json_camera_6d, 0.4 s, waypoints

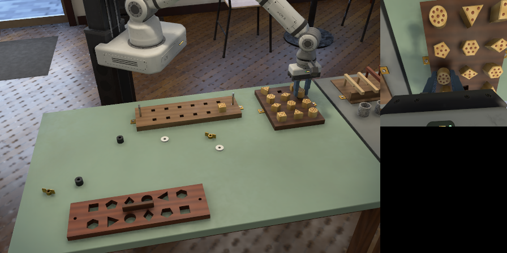R 434 -135 1460, 4 78 62, -99 14 -10, 31. Base. Camera 1642, -4 -79 -62
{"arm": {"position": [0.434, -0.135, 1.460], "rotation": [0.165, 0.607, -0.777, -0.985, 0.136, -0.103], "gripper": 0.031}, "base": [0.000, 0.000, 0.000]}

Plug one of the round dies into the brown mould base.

{"arm": {"position": [0.397, -0.182, 1.421], "rotation": [0.165, 0.607, -0.777, -0.985, 0.136, -0.104], "gripper": 0.021}, "base": [0.000, 0.000, 0.000]}
